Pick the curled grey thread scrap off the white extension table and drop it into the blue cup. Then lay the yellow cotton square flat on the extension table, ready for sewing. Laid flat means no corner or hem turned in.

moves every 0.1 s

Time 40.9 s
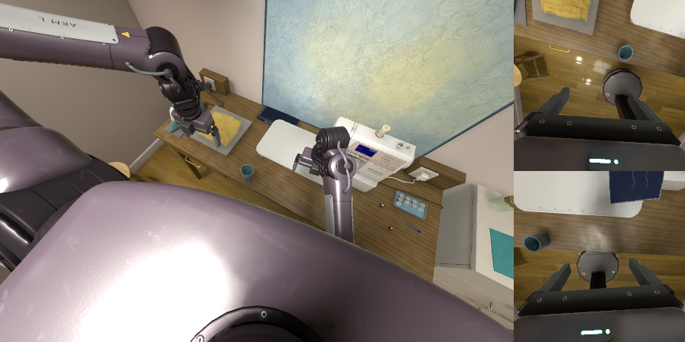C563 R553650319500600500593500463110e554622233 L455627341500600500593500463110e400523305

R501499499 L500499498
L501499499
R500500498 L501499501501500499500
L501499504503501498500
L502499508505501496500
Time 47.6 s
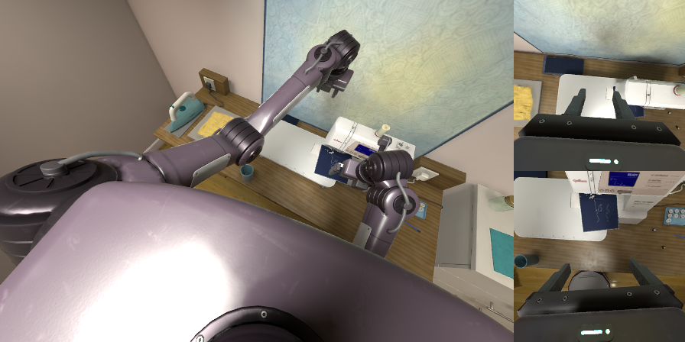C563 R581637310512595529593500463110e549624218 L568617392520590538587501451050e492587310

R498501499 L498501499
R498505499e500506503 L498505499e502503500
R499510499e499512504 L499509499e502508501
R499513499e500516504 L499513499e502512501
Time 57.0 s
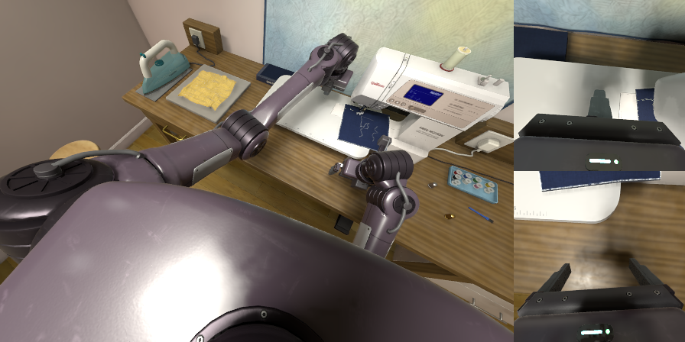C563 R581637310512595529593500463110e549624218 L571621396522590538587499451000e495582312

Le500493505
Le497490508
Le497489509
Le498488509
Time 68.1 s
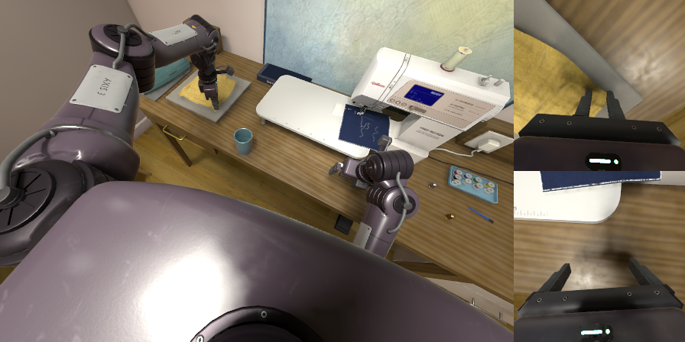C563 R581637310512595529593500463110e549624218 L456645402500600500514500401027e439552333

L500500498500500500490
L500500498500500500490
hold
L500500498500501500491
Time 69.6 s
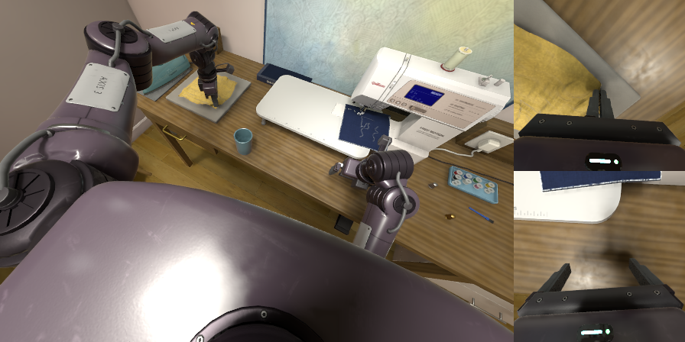C563 R581637310512595529593499463110e549624218 L456643402500600500514500401002e438551332

L504494496
L503496497
hold
hold
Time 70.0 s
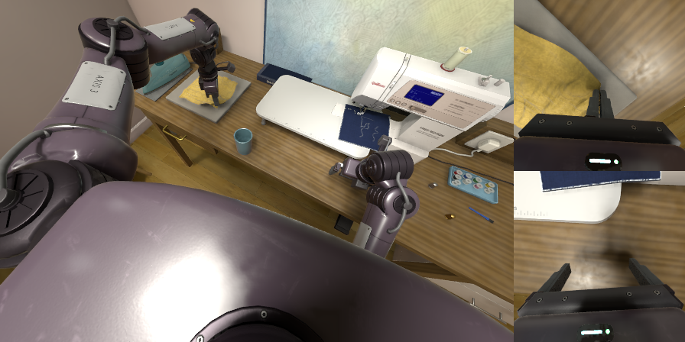C563 R581637310512595529593499463110e549624218 L457642401501600500514500401002e438550332

hold
hold
hold
L501499497
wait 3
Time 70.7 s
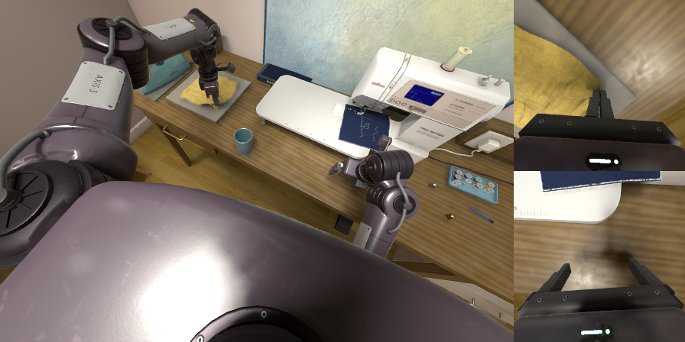C563 R581637310512595529593499463110e549624218 L457642401501600500514500401002e437550332

hold
L502497498501498500500
L505495498501496500500
L510491498500493500500
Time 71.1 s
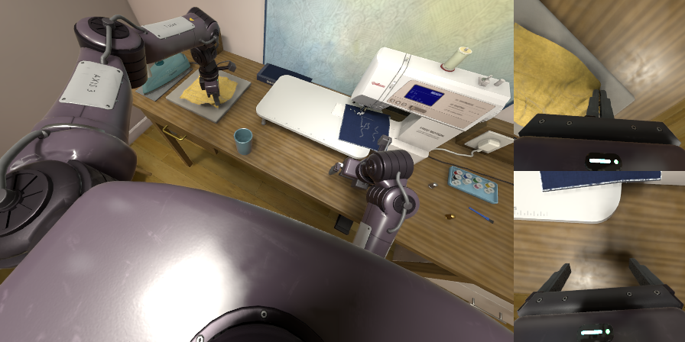C563 R581637310512595529593499463110e550624219 L459641401501600501518501402002e437549332

L516488499500490499500
L521485500501487499500
L524483499501485498500
L527481498501483498500e512491502
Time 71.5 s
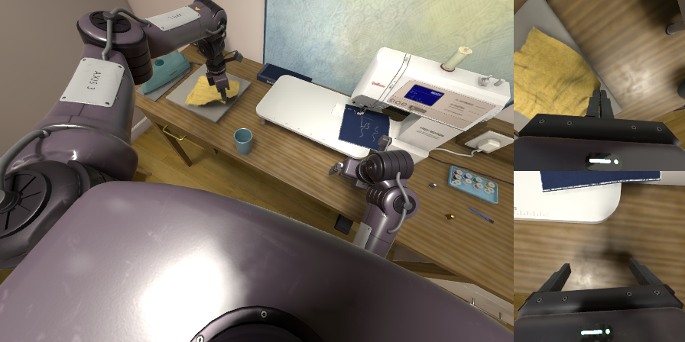C563 R581637310512595529593499463110e549624218 L468634402503600502538501408002e440548333

L529482498501482498500e514489502
L534483497501483498500e516489502
L538486496501484498500
L541487496502485497500
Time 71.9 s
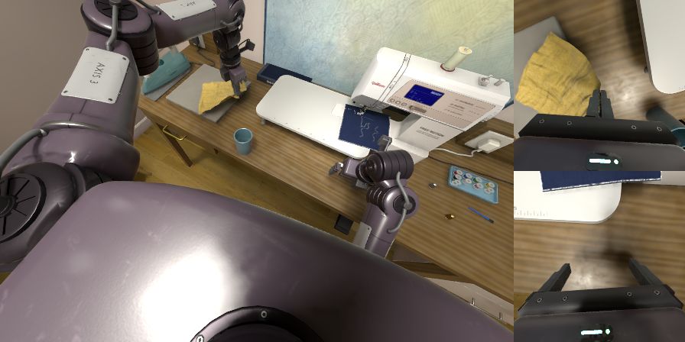C563 R581637310512595529593500463110e549624219 L483627401505600505561501421002e445543333

L543489495503485497500e518495501
L545490493503486497500e520493500
L546491491503487497500
L545494490503488497500
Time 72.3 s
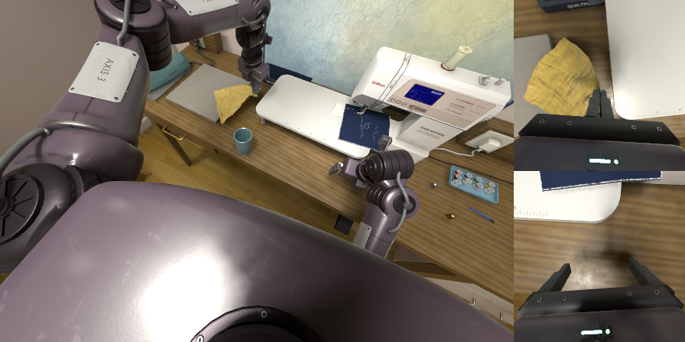C563 R581636310512595529593500463110e549624219 L501624399507599510574501433002e452541334

L545495488503490496500
L544497485504493496500
L543498483505494497500
L543499482505495497500
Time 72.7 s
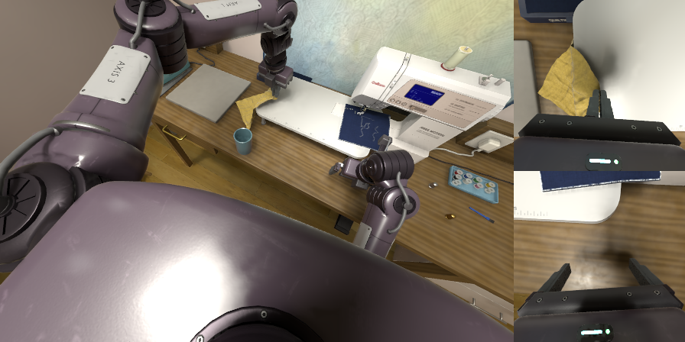C563 R581636310512595529593500463110e549624218 L521623394511598517582501443002e459542333

L543500482504496497500
L542501483504496496500e524502497
L541500484505496496500
L539499485505497497500
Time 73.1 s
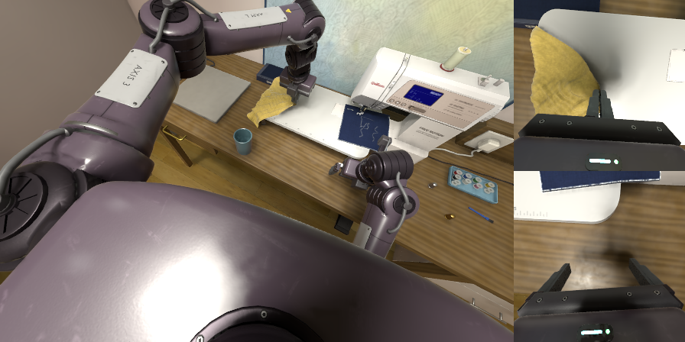C563 R581637310512595529593500463110e549624218 L542623386514596525586500449002e467543332

L537500486505497497500
L534500490505497497500
L531501493505497497500
L528501498506496497500
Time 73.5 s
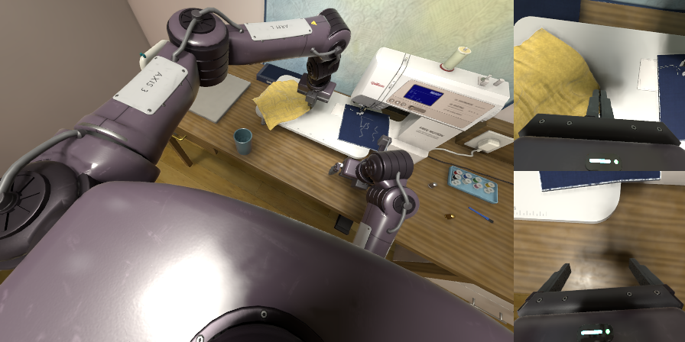C563 R581637310512595529593500463110e549624219 L557624383517593533588501453002e477546330

L525501503507495496500
L521501509507495496500
L517502514507496497500
L514502518507496497500
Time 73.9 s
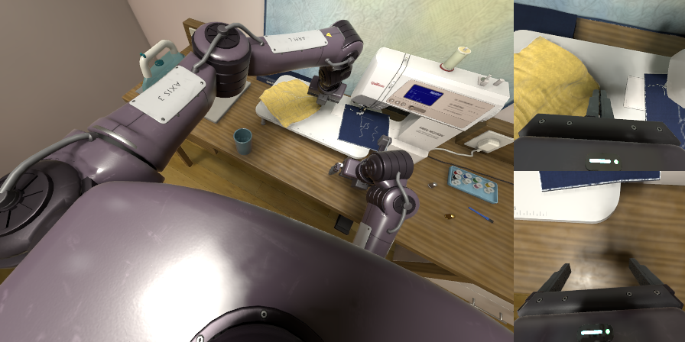C563 R581637310512595529593500463110e549624219 L566625388518588544592501460002e486549326

L512502519506496497500
L510501516505496497500
L507499512504497498500
L504499508503498499500
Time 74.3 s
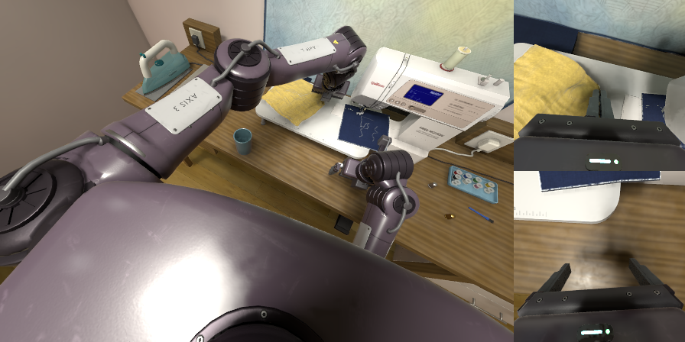C563 R581637310512595529593500463110e549624218 L570626395519585550593500464002e495552321

L502500504502499499500
hold
hold
L498498499
hold
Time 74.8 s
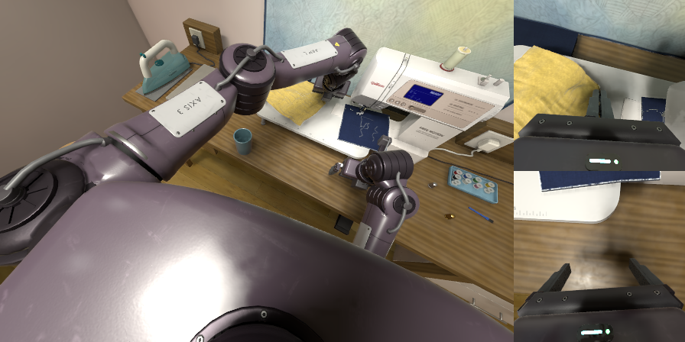C563 R581637310512595529593500463110e549624219 L571626396519584552594500465002e497553319

hold
hold
hold
L496499499
L495499499
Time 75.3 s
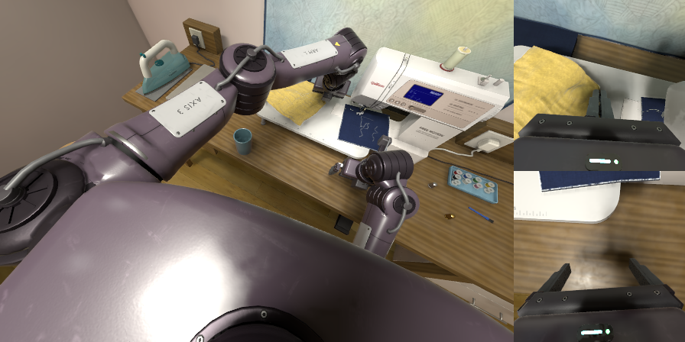C563 R581637310512595529593500463110e549624219 L571626396519584552594500465002e496553320

hold
hold
hold
hold
L498503499
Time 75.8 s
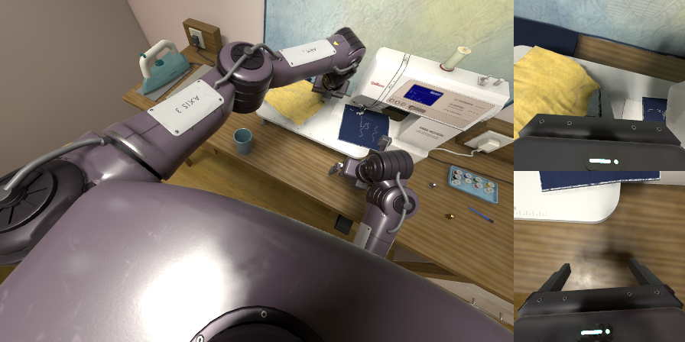C563 R581637310512595529593500463110e549624218 L570626396519584552594500465002e496553320

L498506499500500500532
L498505498
hold
hold
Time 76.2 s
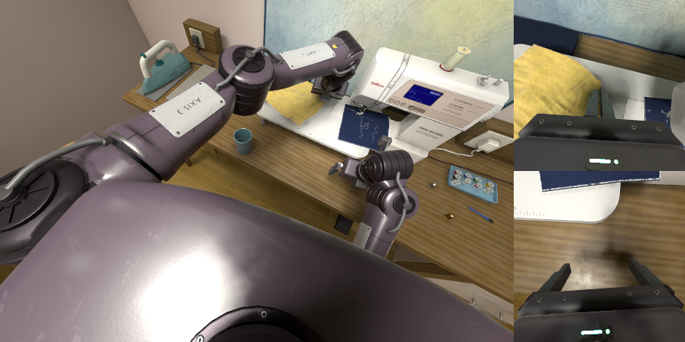C563 R581637310512595529593500463110e549624219 L570627397519583552594500465011e496554320

L499501498
hold
hold
L502501496
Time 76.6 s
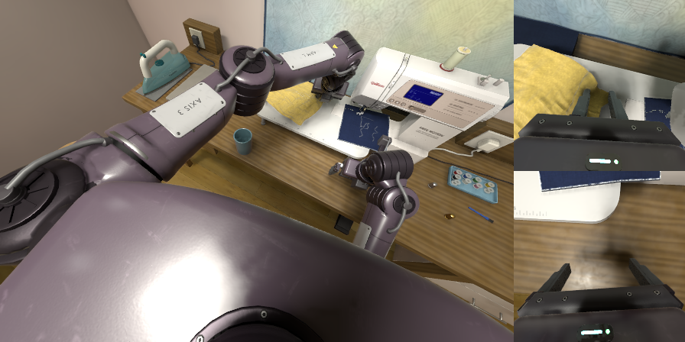C563 R581637310512595529593500463110e549624219 L570627397519583552594500465034e496554320

L505501495
L504501495
L502501496
L500498497
